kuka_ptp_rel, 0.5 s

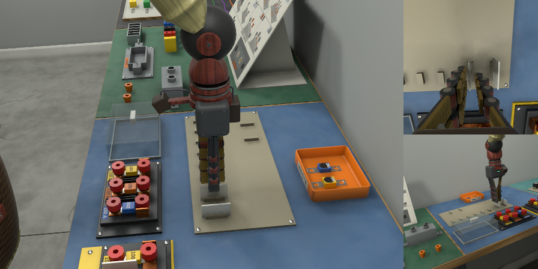R joints -9 24 36 85 0 35 -4, 605 90 59, 0 0 -100, 22 -97 0, 14. Torso joints 302. Camera 696 -511 583, -15 81 -57, 99 15 -4

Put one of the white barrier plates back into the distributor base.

PTP_REL {A1 0.13, A2 0.52, A3 0.25, A4 -0.17, A5 0.39, A6 -0.56, A7 -0.46}
